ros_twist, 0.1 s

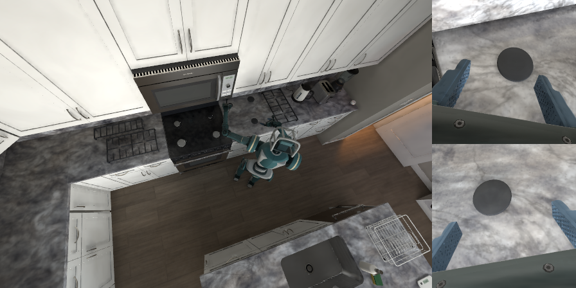R 487 158 120, 40 63 -67, 85 -53 1, 110. L 525 663 100, 74 14 -66, 18 -98 1, 78. Base. Camera -706 366 1722, 38 11 -92, 42 -91 6

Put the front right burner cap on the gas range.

right_twist: {linear: {x: 0.019, y: 0.202, z: -0.036}, angular: {x: 0.01, y: 0.02, z: 0.19}}
right_gripper: {position: 0.110}
left_twist: {linear: {x: 0.093, y: -0.064, z: 0.007}, angular: {x: 0.03, y: -0.14, z: -0.18}}
left_gripper: {position: 0.078}
cmd_vel: {linear: {x: 0.000, y: 0.000}, angular: {z: 0.00}}
